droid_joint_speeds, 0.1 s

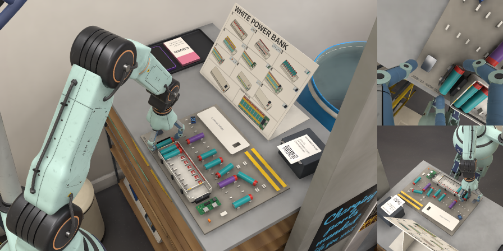R joints -31 29 111 6 30 111, 376 280 36, -1 14 -99, 7 -99 -14, 87, tips 0 -52 147, 45 26 146, -45 26 146. Torso joints 275. Base. Camera 40 -531 1062, 32 59 -74, 88 -48 0

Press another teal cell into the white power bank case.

[0.00, 0.02, 0.00, 0.00, -0.01, -0.01, 0.39, 0.000, 0.000, 0.000, 0.000, 0.000, 0.000, 0.000, 0.000, 0.000, 0.000, 0.000, 0.000, 0.00]
